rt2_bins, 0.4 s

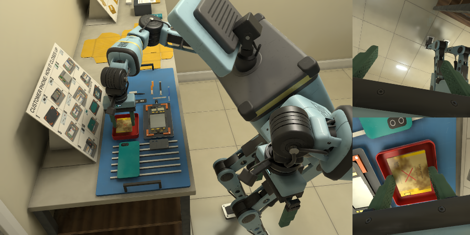R 559 -130 874, 0 0 -100, 98 -18 0, 59. L 279 425 1067, 0 0 -100, 0 -100 0, 110. Base. Camera 558 736 1662, -17 -72 -68, -96 27 -4

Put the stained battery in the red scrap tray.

0 126 128 112 128 128 128 139 128 128 128 128 128 128 0 128 128 128
